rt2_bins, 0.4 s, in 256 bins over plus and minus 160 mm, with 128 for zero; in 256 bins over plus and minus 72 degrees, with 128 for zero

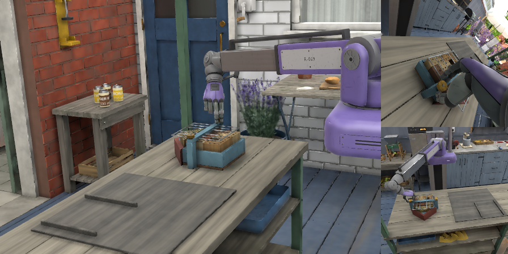R 644 -337 124, 1 0 -100, -36 93 0, 33, tips 15 23 122, 24 72 122, 6 72 123, -8 31 78, -18 32 70. Base. Camera -116 1520 674, 41 -87 -28, -91 -42 -5

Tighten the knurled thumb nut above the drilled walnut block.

0 128 128 128 128 128 128 173 128 130 128 128 128 128 128 125 128 128 128 128 128 128 128 128 128 128
